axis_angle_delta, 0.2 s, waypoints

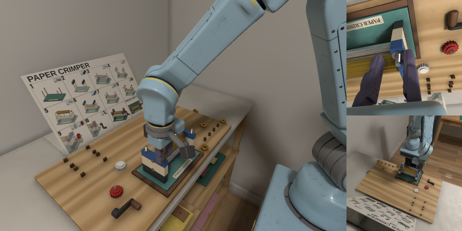R 439 205 927, 0 0 -100, -1 100 0, 28. Camera 207 479 1277, 50 -69 -52, -81 -59 2

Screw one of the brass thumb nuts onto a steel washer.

position: 0.0 0.1 0.3; rotation: 0.00 0.00 1.00 0.5
